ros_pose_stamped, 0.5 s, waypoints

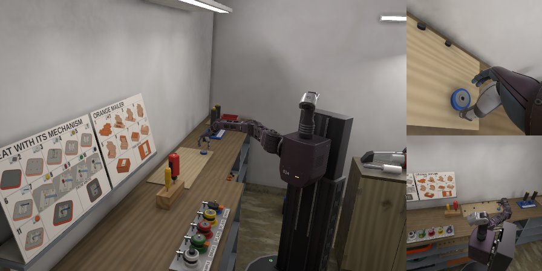R 11 -775 63, 0 0 -100, 27 -96 0, 60, tips 13 3 104, 20 75 105, 5 76 106, -8 34 55, -18 33 50. Base. Camera 1326 761 817, -61 -72 -32, -77 64 4
pose: {position: {x: 0.0115, y: -0.7752, z: 0.0635}, orientation: {x: 0.991, y: 0.137, z: -0.002, w: 0.002}}
gripper: {position: 0.0600}
thumb: {thumb_x: 0.0126, thumb_y: 0.0027, thumb_z: 0.1044}
index: {index_x: 0.0202, index_y: 0.0751, index_z: 0.1054}
middle: {middle_x: 0.0052, middle_y: 0.0756, middle_z: 0.1057}
ring: {ring_x: -0.0080, ring_y: 0.0337, ring_z: 0.0554}
little: {little_x: -0.0182, little_y: 0.0328, little_z: 0.0502}
base: {forward: 0.0000, left: 0.0000, turn_left: 0.000}

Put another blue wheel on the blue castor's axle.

pose: {position: {x: 0.0119, y: -0.7748, z: 0.0278}, orientation: {x: 0.990, y: 0.144, z: 0.001, w: 0.001}}
gripper: {position: 0.0498}
thumb: {thumb_x: 0.0126, thumb_y: 0.0077, thumb_z: 0.1044}
index: {index_x: 0.0201, index_y: 0.0696, index_z: 0.1054}
middle: {middle_x: 0.0052, middle_y: 0.0706, middle_z: 0.1057}
ring: {ring_x: -0.0081, ring_y: 0.0342, ring_z: 0.0547}
little: {little_x: -0.0181, little_y: 0.0328, little_z: 0.0503}
base: {forward: 0.0001, left: 0.0001, turn_left: 0.000}
